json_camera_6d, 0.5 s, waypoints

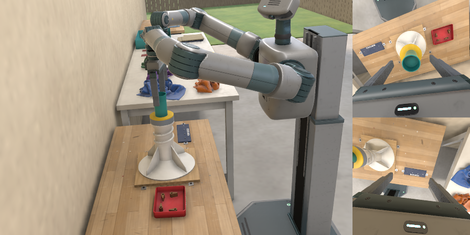R -57 -216 1743, 8 91 40, -5 -40 91, 128. L -69 -86 1491, 8 91 40, -15 41 -90, 127. Base. Camera 869, -8 -91 -41
{"right": {"position": [-0.057, -0.216, 1.743], "rotation": [-0.996, 0.092, -0.012, -0.048, -0.402, 0.914], "gripper": 0.128}, "left": {"position": [-0.069, -0.086, 1.491], "rotation": [0.986, -0.012, -0.169, -0.150, 0.407, -0.901], "gripper": 0.127}, "base": [0.000, 0.000, 0.000]}

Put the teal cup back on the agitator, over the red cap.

{"right": {"position": [-0.057, -0.217, 1.743], "rotation": [-0.996, 0.092, -0.012, -0.048, -0.402, 0.914], "gripper": 0.128}, "left": {"position": [-0.059, -0.119, 1.421], "rotation": [0.986, -0.012, -0.169, -0.150, 0.407, -0.901], "gripper": 0.127}, "base": [0.000, 0.000, 0.000]}
